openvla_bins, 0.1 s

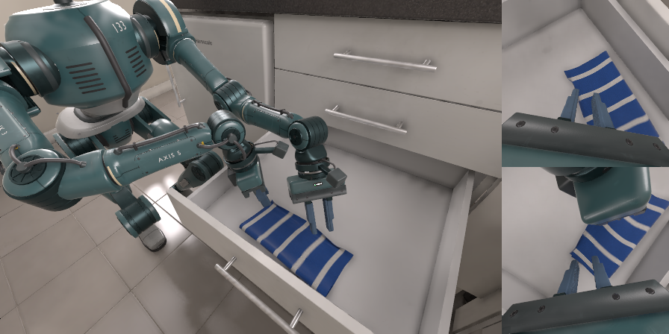R 33 72 550, 38 68 63, 9 65 -76, 25. L 156 131 498, 20 96 22, -98 19 4, 25. Camera 976, -8 -73 -67

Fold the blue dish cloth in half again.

124 129 124 125 115 122 58 124 126 130 132 138 134 58
